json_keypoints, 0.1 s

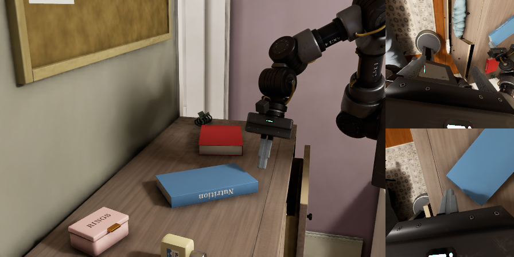R 491 -326 54, 38 8 -92, 43 -90 10, 0. L 367 69 349, 3 -27 -96, 21 -94 27, 110. Camera 1321 198 458, -70 -64 -31, -67 74 -1
{"right": {"points": [445.4, -335.8, 164.7, 486.8, -317.5, 53.1, 495.4, -335.4, 55.2]}, "left": {"points": [363.6, 102.2, 464.0, 380.7, 8.3, 366.4, 353.4, 130.4, 330.8]}}

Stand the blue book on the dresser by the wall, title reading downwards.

{"right": {"points": [443.7, -327.6, 162.9, 487.7, -307.5, 52.6, 496.8, -325.2, 54.8]}, "left": {"points": [363.5, 101.0, 464.0, 380.7, 7.2, 366.4, 353.3, 129.2, 330.9]}}
